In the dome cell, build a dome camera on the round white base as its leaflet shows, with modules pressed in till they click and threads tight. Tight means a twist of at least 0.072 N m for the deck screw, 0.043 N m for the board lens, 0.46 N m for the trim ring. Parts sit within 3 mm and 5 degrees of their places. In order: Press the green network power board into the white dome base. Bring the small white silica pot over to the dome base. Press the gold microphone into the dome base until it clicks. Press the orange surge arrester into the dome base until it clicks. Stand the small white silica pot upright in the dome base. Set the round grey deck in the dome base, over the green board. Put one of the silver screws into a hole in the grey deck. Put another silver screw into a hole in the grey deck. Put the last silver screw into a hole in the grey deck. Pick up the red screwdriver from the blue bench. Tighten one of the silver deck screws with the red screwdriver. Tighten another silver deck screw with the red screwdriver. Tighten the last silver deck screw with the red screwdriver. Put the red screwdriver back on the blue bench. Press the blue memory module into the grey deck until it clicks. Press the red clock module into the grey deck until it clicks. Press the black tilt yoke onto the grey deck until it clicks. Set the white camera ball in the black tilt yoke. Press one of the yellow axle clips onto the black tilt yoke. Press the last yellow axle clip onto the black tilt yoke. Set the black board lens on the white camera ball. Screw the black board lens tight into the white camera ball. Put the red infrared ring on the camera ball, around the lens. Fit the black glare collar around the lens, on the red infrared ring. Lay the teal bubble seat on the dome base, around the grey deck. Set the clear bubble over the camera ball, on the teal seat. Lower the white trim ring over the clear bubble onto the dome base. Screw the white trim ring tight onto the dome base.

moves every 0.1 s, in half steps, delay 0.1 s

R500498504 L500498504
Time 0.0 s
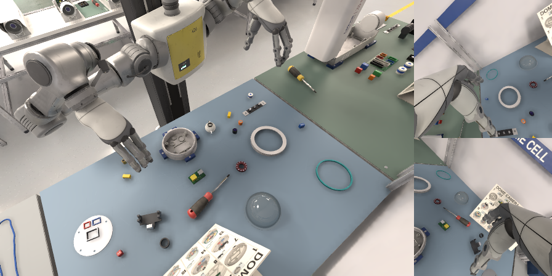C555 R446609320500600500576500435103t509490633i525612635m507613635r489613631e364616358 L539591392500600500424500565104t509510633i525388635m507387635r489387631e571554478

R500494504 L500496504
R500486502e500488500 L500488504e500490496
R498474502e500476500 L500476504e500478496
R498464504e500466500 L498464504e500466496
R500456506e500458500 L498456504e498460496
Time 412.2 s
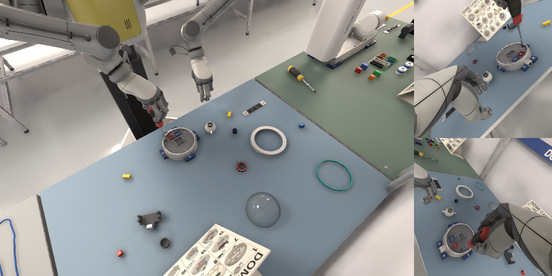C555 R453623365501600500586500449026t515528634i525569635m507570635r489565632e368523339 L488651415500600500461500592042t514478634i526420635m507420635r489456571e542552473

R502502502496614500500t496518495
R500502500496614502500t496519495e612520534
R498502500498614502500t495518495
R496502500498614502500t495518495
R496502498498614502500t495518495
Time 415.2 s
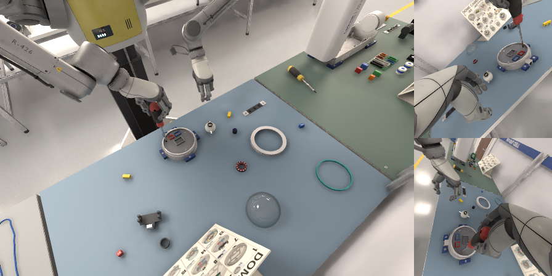C555 R453624366501600500600499501026t515528634i525569635m507570635r489565632e372509348 L489651415500600500461500592042t514478634i526420635m507420635r489456571e542552473

Rt495518495
Rt495518495
Rt495518495
Rt495518495
Rt495518495
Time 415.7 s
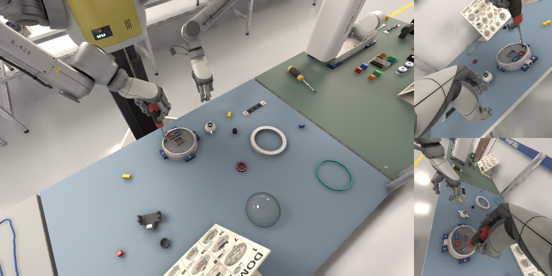C555 R453624365502600500600498501026t515528634i525569635m507570635r489565632e372509348 L488651415500600500461500592042t514478634i526420635m507420635r489456571e542552473

Rt495518495
R496500502t495518495
R498496502t495518495
R498492502t495519495
R498488502t495519495
R498486502500490500500t495518495
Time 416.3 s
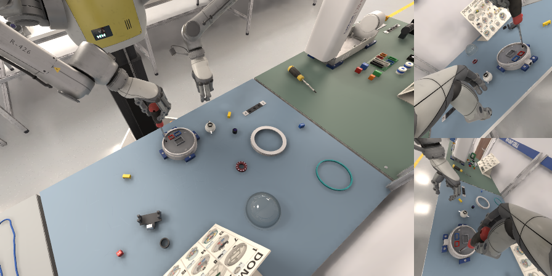C555 R453623365502600500600498501026t515528634i525569635m507570635r489565632e372508348 L488651415500600500461500592042t514478634i526420635m507420635r489456571e542552473

R498486504500464500500t495519495
R496490502500436500500t495519495
R494494494500410500500t495519495
R494498490500394500500t495519495e464642436
R494498492502388500500t495519495e510616460
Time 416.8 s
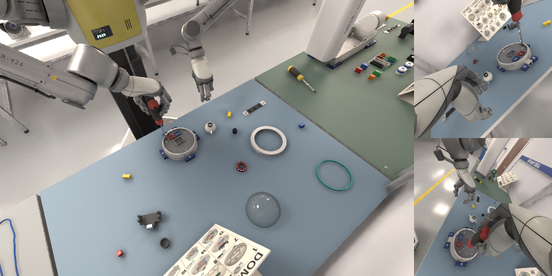C555 R453621366501600499591499542026t515528634i525569635m507570635r489565632e360524338 L488651415500600500461500592042t514478634i526420635m507420635r489456571e542552473

R498498500502386500500t495519495e554584480
R500496504502386500500t495519495
R502498504502386502500t495519495
R502498500500386502500t495519495
R502498500500386502500t495519495
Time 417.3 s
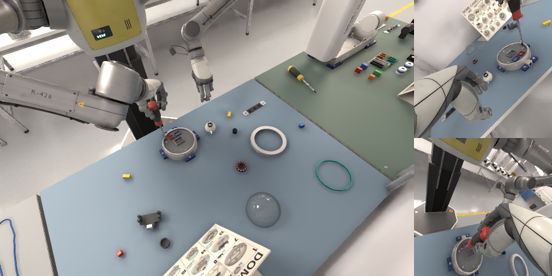C555 R452621364502600501511499599026t515528634i525569635m507570635r489565632e372544333 L488651415500600500461500592042t514478634i526420635m507420635r489456571e542552473

R500498500498386502500t495519495e610498540
R500498502498386502500t495519495e604482548
R500496502498386502500t495519495
R502496504498386502500t495519495
R500498502496386502500t495519495e564474546
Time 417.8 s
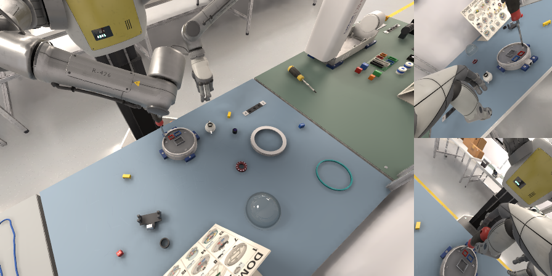C555 R453621364501600502420499561026t515528634i525569635m507570635r489565632e396543342 L489651415500600500461500592042t514478634i526420635m507420635r489456571e542552473

R500498502496386502500t495519495
R500496502498386502500t495519495
R500496504498386500500t495519495
R498496504498386500500t495519495e506454522
R498496502498386500500t495519495
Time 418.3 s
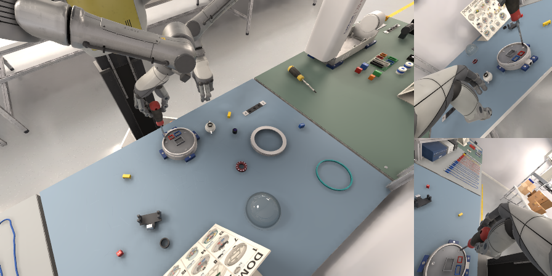C555 R454621364499600501407500463026t515528634i525569635m507570635r489565632e406534350 L489651415500600500461500592042t514478634i526420635m507420635r489456571e542552473

R498496502498386500500t495519495
R496498504498386500500t495519495
R496498504498386500500t495519495
R496496504498386500500t495519495
R496496504500386500500t495519495
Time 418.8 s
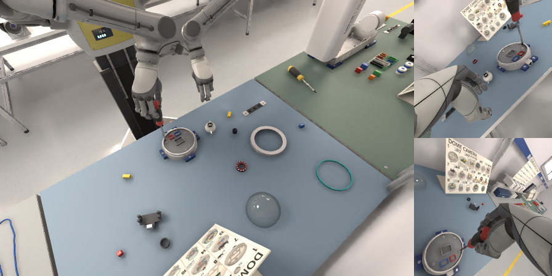C555 R454621365499600499485499401026t515528634i525569635m507570635r489565632e399523350 L489651415500600500461500592042t514478634i526420635m507420635r489456571e542552473

R494498504500386498500t495519495
R492498504500386498500t495519495
R492500504502386500500t495519495
R492500504502386500500t495519495e398500474
R492500502502394498500t495519495e424492490
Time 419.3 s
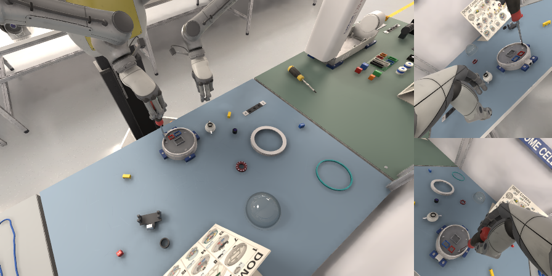C555 R453621365499600499577500436026t515528634i525569635m507570635r489565632e375521342 L488651415500600500461500592042t514478634i526420635m507420635r489456571e542552473

R494500500502416498500t495519495
R498500500502438496500t495519495
R502498500502464496500t495519495
Rt495519495
Rt495519495
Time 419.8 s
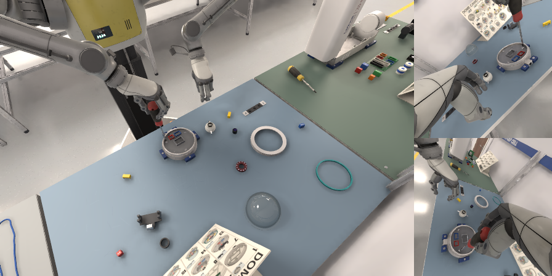C555 R453621365501600499600499499026t515528634i525569635m507570635r489565632e364517341 L488651415500600500461500592042t514478634i526420635m507420635r489456571e542552473

Rt495519495
R496498502502500500500t495519495
Rt495519495
Rt495519495
Rt495519495
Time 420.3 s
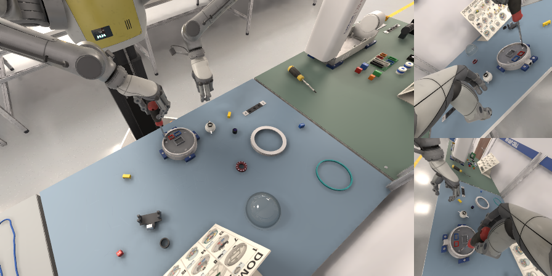C555 R453621365501600500600499500026t515528634i525569635m507570635r489565632e363518341 L488651415500600500461500592042t514478634i526420635m507420635r489456571e542552473

Rt495519495
Rt495519495
Rt495519495
Rt495519495
Rt495519495
R500500504t495519495
R500504504t495519495
R500504502t495519495
R498502502t495519495
R498502502t495519495
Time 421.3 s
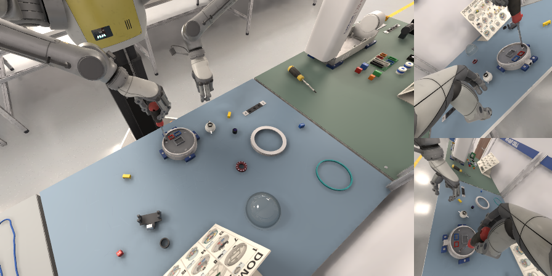C555 R453622365501600500600499500026t515528634i525569635m507570635r489565632e364518341 L488651415500600500461500592042t514478634i526420635m507420635r489456571e542552473

R498504504t495519495
R498506502t495519495
Rt495519495
R496504502t495519495e510500502
Rt495519495e510500502
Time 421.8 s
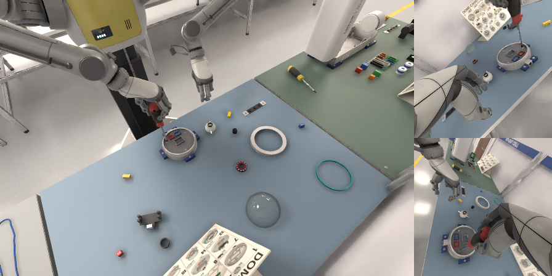C555 R453623365501600500600499500026t515528634i525569635m507570635r489565632e364519341 L488651415500600500461500592042t514478634i526420635m507420635r489456571e542552473

Rt495519495m500496499
Rt495519495
Rt495519495i498489497
Rt495519495
Rt494519495
R498502502t494519495
R498498502t494519495
R496496502t494519495
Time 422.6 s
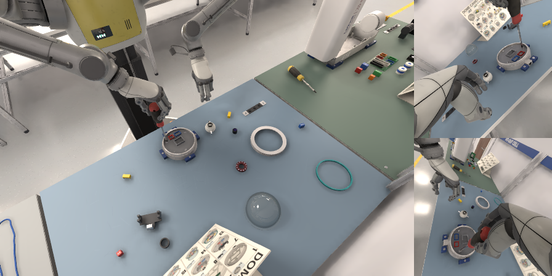C555 R453623365501600500600499500026t515528634i525570635m507571635r489565632e365518341 L488651415500600500461500592042t514478634i526420635m507420635r489456571e542552473

R496494502t494518494i498488496
Rt494518495
R498496504500500502500t494518495
Rt494518495
R498500502t494518495
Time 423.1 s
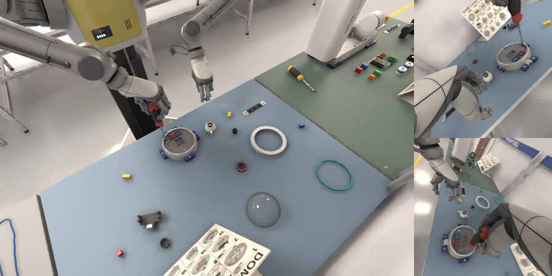C555 R453622365500600500600500500026t515528634i525570635m507571635r489565632e365517341 L488651415500600500461500592042t514478634i526420635m507420635r489456571e542552473

R496504502t494518495
R496506502t494518495
R498504504t494518495
R498504504t494518495
R498506502t494518495
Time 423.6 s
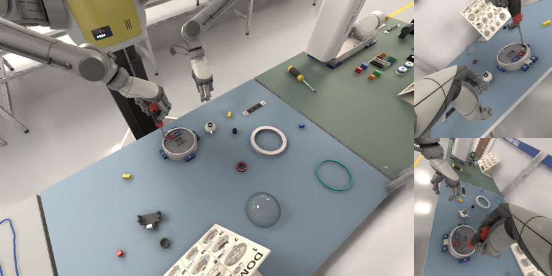C555 R453623365500600500600500500026t515528634i525570635m507571635r489565632e365518341 L488651415500600500461500592042t514478634i526420635m507420635r489456571e542552473

R498502502t494518495
Rt494518495
Rt494518495
Rt494518495
Rt494518495
Rt494518495
R496502504500514502500t493518495e508506498
R496504504500536502500t493518495
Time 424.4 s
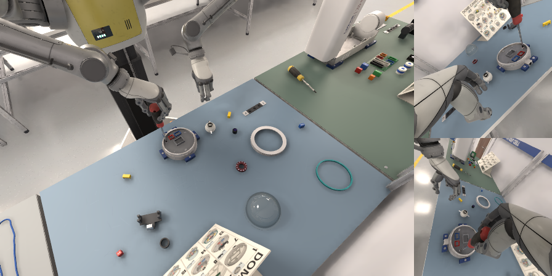C555 R453623365500600500600500500026t515528634i525570635m507571635r489565632e366518341 L488651415500600500461500592042t514478634i526420635m507420635r489456571e542552473

R498504502498558500500t493518495
R500504500498584500500t493519495
R502502498498604500500t493519495
R502502500498614500500t493519495e596516518
R502502502498614500500t493519495
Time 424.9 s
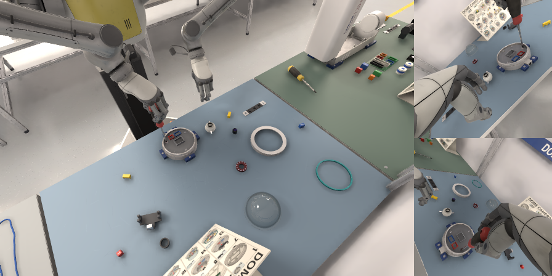C555 R453624365500600501583501444026t515528634i525569635m507570635r489565632e372523340 L488651415500600500461500592042t514478634i526420635m507420635r489456571e542552473

R500502502498614502500t493519495
R498502500498614502500t493519495e600522534
R496502500498614502500t493519495i499489497
R498502498498614502500t493519495
R498502498500614502500t493519495
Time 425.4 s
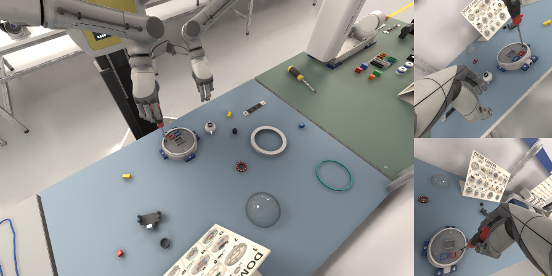C555 R454624365501600501494501400026t515528634i525569635m507570635r489565632e396527347 L489651415500600500461500592042t514478634i526420635m507420635r489456571e542552473

R496502500500614502500t493519495
R494502500500614500500t493518495
R494502500500614500500t493518495e518540498
R494504500502614500500t493518495e508534494
R496502500502614500500t493518495
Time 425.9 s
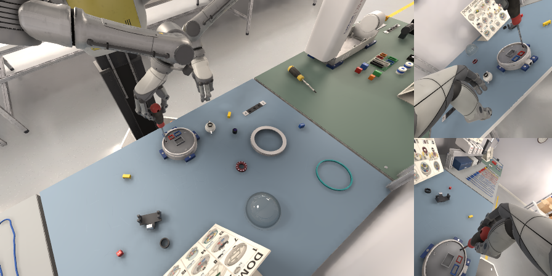C555 R453624364501600500411501454026t515528634i525570635m507571635r489565632e406537349 L489651415500600500461500592042t514478634i526420635m507420635r489456571e542552473

R496502498502614500500t493518495
R494504498502614498500t493518495
R494504500502614498500t493518495
R494502500502614498500t493518495e438522462
R494502500502614498500t493518495
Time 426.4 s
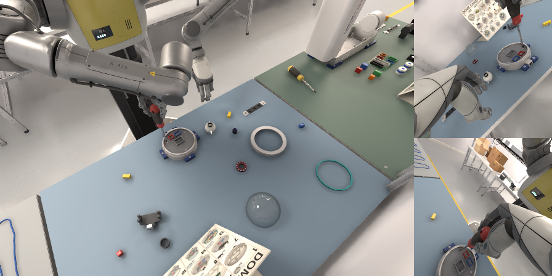C555 R453624364501600500415501553026t515528634i525570635m507571635r489565632e398546342 L489651415500600500461500592042t514478634i526420635m507420635r489456571e542552473

R494502500502614498500t493518495
R494504502502614498500t493518495
R496504502502616498500t493518495
R496502502502616498500t493518495
R496502502502614498500t493518495e408474488
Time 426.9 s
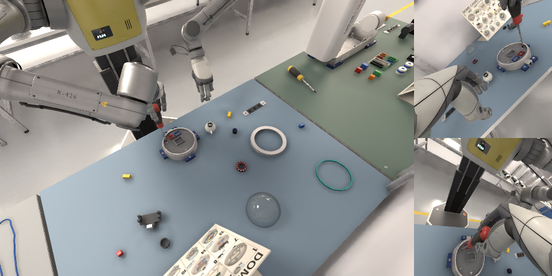C555 R453624365500600498502502600026t515528634i525570635m507571635r489565632e376547333 L488651415500600500461500592042t514478634i526420635m507420635r489456571e542552473

R496504502502614496500t493518495
R498504502500614496500t493518495
R500504504500614498500t493518495
R500504504502608498500t493519495
R500502504502592496500t493519495
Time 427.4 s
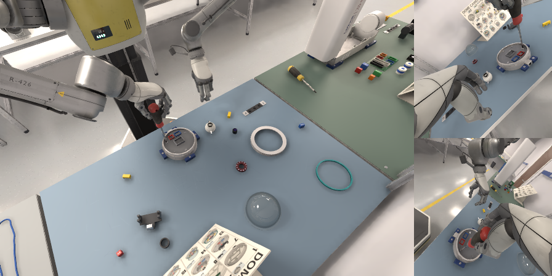C555 R453624365499600499587501550026t515528634i525569635m507570635r489565632e360530335 L488651415500600500461500592042t514478634i526420635m507420635r489456571e542552473

R498502502500570498500t493518495
R498502498498538500500t493518495e554442548
R496502496t493518495
R494502496498502500500t493518495
Rt493518495
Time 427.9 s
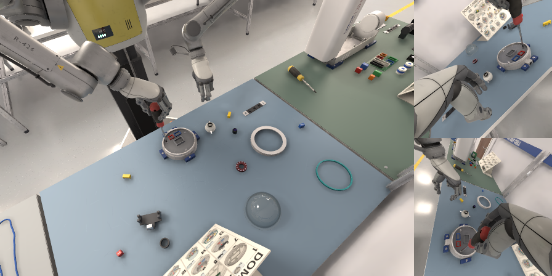C555 R453624366500600501600500501026t515528634i525570635m507571635r489565632e373508349 L489651415500600500461500592042t514478634i526420635m507420635r489456571e542552473

Rt493518495
Rt493518495
Rt493518495
Rt493518495
Rt493518495
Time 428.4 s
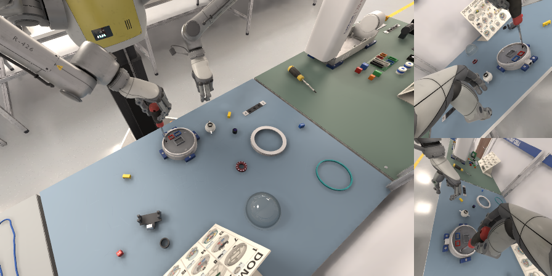C555 R453624365500600500600500501026t515528634i525570635m507571635r489565632e373508349 L488651415500600500461500592042t514478634i526420635m507420635r489456571e542552473

Rt493518495
Rt493518495
R496498500t493518495
R496494500t493518495
R498490500t493519495
R498486500500494500500t493519494
R498484502500470500500t493518494
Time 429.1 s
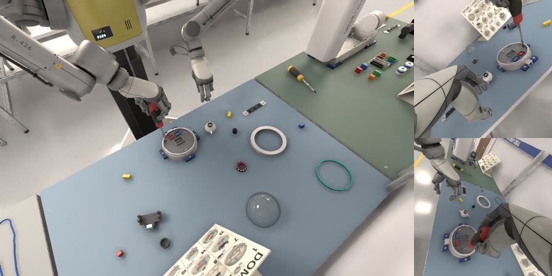C555 R453623365500600500600500501026t515528634i525570635m507571635r489565632e373507349 L488651415500600500461500592042t514478634i526420635m507420635r489456571e542552473

R498488502500442500500t493518494
R494494496500414500500t493518494e428632420
R494498492500396500500t493518495
R496498494502388498500t493518495
R498498498502386498500t493518495m500495498
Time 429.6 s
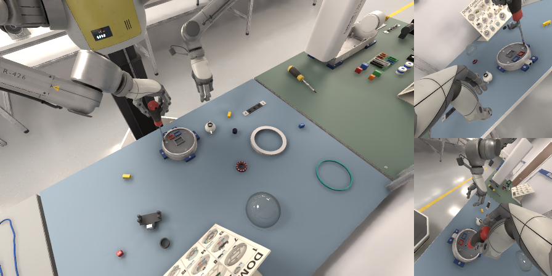C555 R452621365500600498577501564026t515528634i525570635m507571635r489565632e360529336 L488651415500600500461500592042t514478634i526420635m507420635r489456571e542552473

R500496502502386500500t493518495
R500498504502386502500t493518495
R500498502500386502500t493518495
R500498500500386502500t493518495e610512528
R502498500498386502500t493518495
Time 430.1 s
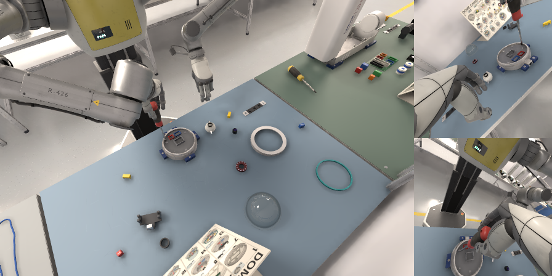C555 R452621364502600500484500599026t515528634i525570635m507571635r489565632e376545334 L488651415500600500461500592042t514478634i526420635m507420635r489456571e542552473

R502498502498386502500t493518495e604490544
R500498502498386502500t493518495
R500496502498386502500t493518495e580476548
R500496504498386502500t493518495
R500496502496386502500t493518495
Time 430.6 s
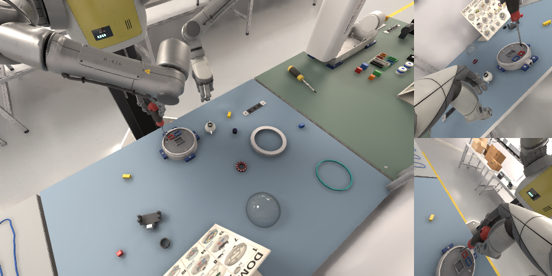C555 R453621364502600501407501537026t515528634i525570635m507571635r489565632e399542343 L489651415500600500461500592042t514478634i526420635m507420635r489456571e542552473

R500498502496386502500t493518495
R500498502498386500500t493518495
R498498504498386500500t493518495i498488496e508458522
R498496504498386500500t493518495
R498496504498386500500t493518495
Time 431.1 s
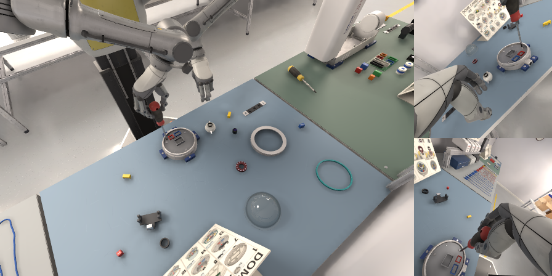C555 R454621364501600501420501440026t515528634i525570635m507571635r489565632e405532351 L489651415500600500461500592042t514478634i526420635m507420635r489456571e542552473

R498496504498386500500t493518495
R498498504498386500500t493518495
R496498504500386500500t493518495
R496496504500386500500t493518495
R494496504500386498500t493518495
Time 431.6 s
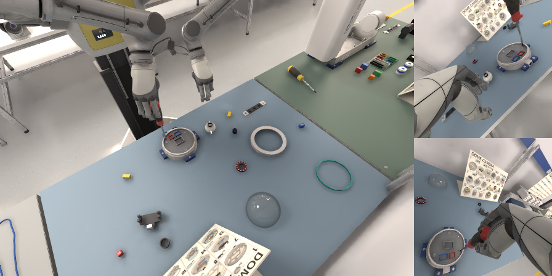C555 R454621365499600501511501401026t515528634i525570635m507571635r489565632e395523349 L489651415500600500461500592042t514478634i526420635m507420635r489456571e542552473

R494498504500386498500t493518495
R492500504500386498500t493518495
R492500502500388500500t493518495e400502472
R492502502502394500500t493518495e420496486
R494500502504412498500t493518495e446494494
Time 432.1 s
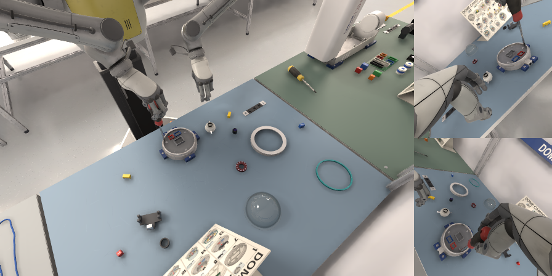C555 R453621365498600499591501458026t515528634i525570635m507571635r489565632e371522340 L488651415500600500461500592042t514478634i526420635m507420635r489456571e542552473

R496500502504430496500t493518495
R500498500502456496500t493518495
R502498498t493518495
R500498502502496498500t493518495
Rt493518495
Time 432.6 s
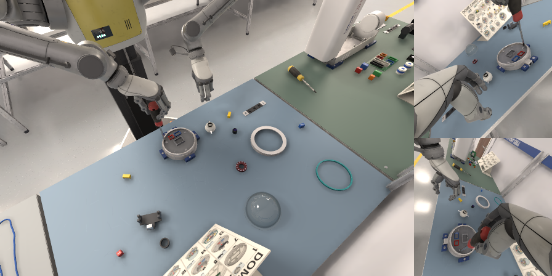C555 R453622365500600499600500500026t515528634i525570635m507571635r489565632e362521339 L488651415500600500461500592042t514478634i526420635m507420635r489456571e542552473

Rt493518495
Rt493518495
Rt493518495
Rt493518495
Rt493518495
Rt493518495
Rt493518495
Rt493518495
R496500502t493518495
R496502500500500496500t493518495
R496504500t493518495
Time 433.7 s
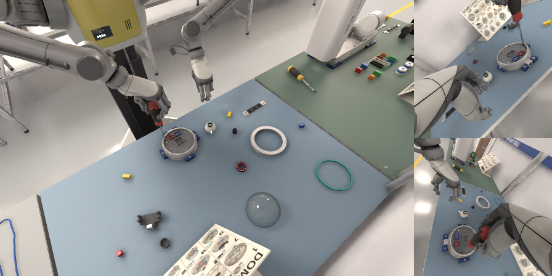C555 R453622365500600500600500501026t515528634i525570635m507571635r489565632e362521339 L488651415500600500461500592042t514478634i526420635m507420635r489456571e542552473

R496504502t493518495e504500500
Rt493518495
R498502504t493518495
R498504504t493518495
R498506502t493518495
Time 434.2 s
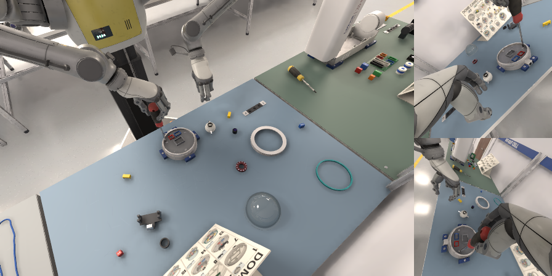C555 R453623365502600500600498501026t515528634i525570635m507571635r489565632e362521339 L488651415500600500461500592042t514478634i526420635m507420635r489456571e542552473

Rt493518495
Rt493518495
Rt493518495
Rt493518495
Rt493518495
Rt493518495
Rt493518495
R496502504500516502500t493518495e504512496
R496504504500540502500t493518495
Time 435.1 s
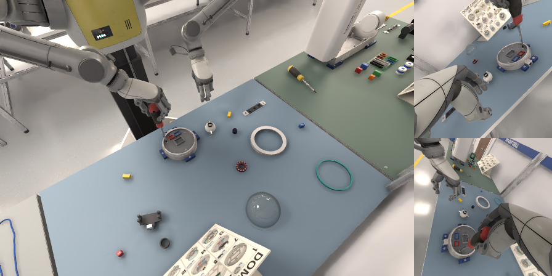C555 R453624365502600500600498500026t515528634i525569635m507571635r489565632e362522339 L488651415500600500461500592042t514478634i526420635m507420635r489456571e542552473

R498504504498566500500t493518495
R502504502498590500500t494519495i499489497
R504502500498608500500t494519495
R504502500498614500500t494519495
R504502500498614500500t494519495e616514528
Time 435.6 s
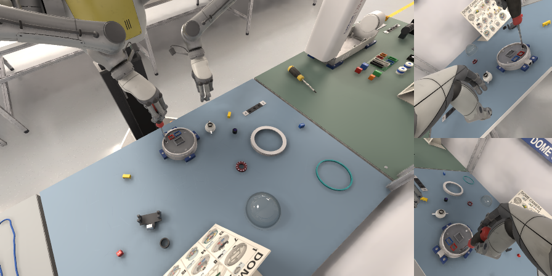C555 R453624365501600500566499425026t515528634i525569635m507570635r489565632e376528339 L488651415500600500461500592042t514478634i526420635m507420635r489456571e542552473

R502502502496614502500t493518495
R498502502496614502500t493518495
R498502500498614502500t493518495
R498502498500614502500t493518495
R496502498500614502500t493518495e560522528
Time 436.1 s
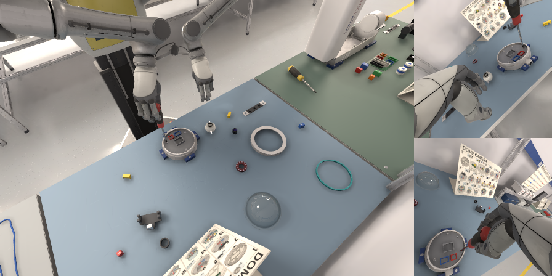C555 R454624365501600499479499402026t515528634i525569635m507570635r489565632e396533345 L489651415500600500461500592042t514478634i526420635m507420635r489456571e542552473

R494502500500614502500t493518495e552506532
R496502500500614502500t493518495e540504526
R496502498500614502500t493518495e522516510
R496502496500612500500t493518495
R494502498500612500500t493518495
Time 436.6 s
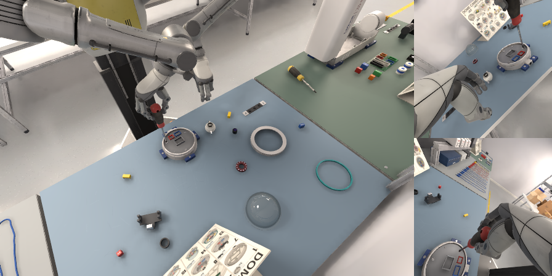C555 R454624364499600499405499468026t515528634i525569635m507570635r489565632e407536351 L489651415500600500461500592042t514478634i526420635m507420635r489456571e542552473

R494502498502614500500t493518495
R494502500502614498500t493518495e460538464
R494502500502614498500t493518495
R494502502502614498500t493518495
R494502502502614498500t493518495
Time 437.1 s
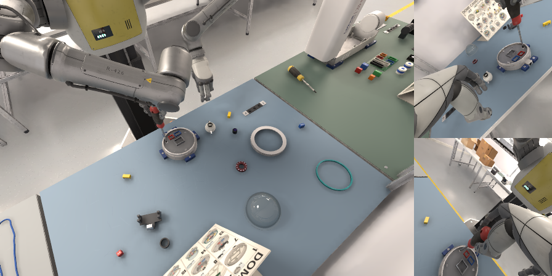C555 R453624364499600500423499564026t515528634i525569635m507570635r489565632e399545343 L489651415500600500461500592042t514478634i526420635m507420635r489456571e542552473

R494502502502614498500t493518495
R494502500502614498500t493518495
R494502502502616498500t493518495
R494502502502616498500t494518495
R494502502502614496500t494518495
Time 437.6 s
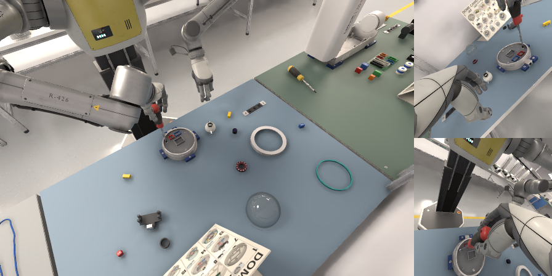C555 R453624365500600500516500599026t515528634i525569635m507570635r489565632e375546333 L488651415500600500461500592042t514478634i526420635m507420635r489456571e542552473

R496502502502614496500t494518495
R498502504502614496500t494518495
R500504506500614498500t494518495
R500502506500606498500t494518495
R500502506500588498500t494518495
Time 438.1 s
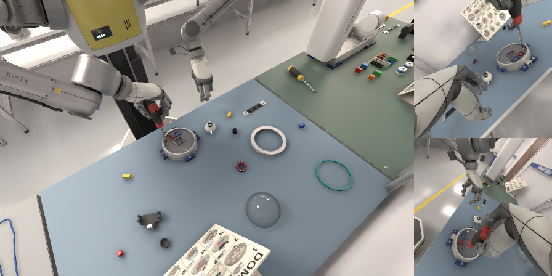C555 R453624365500600500593499537026t515528634i525569635m507570635r489565632e360530335 L488651415500600500461500592042t514478634i526420635m507420635r489456571e542552473

R500502500500562498500t494518495e570408564
R498502496498532498500t494518495
R494502494t494518495
Rt494518495
Rt494518495
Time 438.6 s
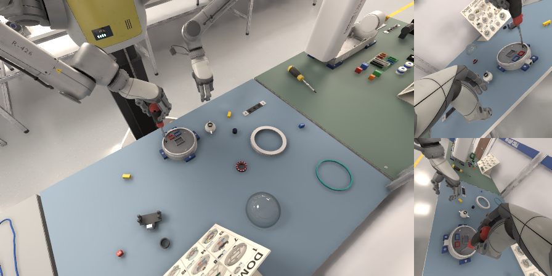C555 R453624365502600500600498500026t515528634i525569635m507571635r489565632e372509348 L488651415500600500461500592042t514478634i526420635m507420635r489456571e542552473

Rt494518495
Rt494518495
Rt494518495
Rt494518495
Rt494518495
R496500500t494518495
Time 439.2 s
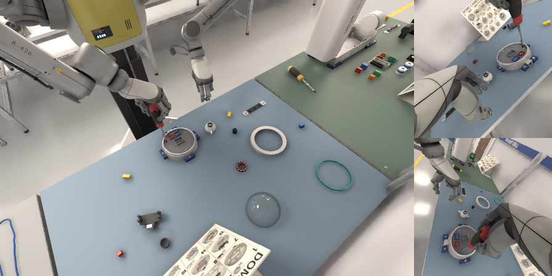C555 R453624365502600500600498500026t515528634i525569635m507571635r489565632e372509348 L488651415500600500461500592042t514478634i526420635m507420635r489456571e542552473

R496496502t494518495
R498492502t494518495
R498488502t494518495
R498486502500490500500t494518495
R498486504500464500500t494518495
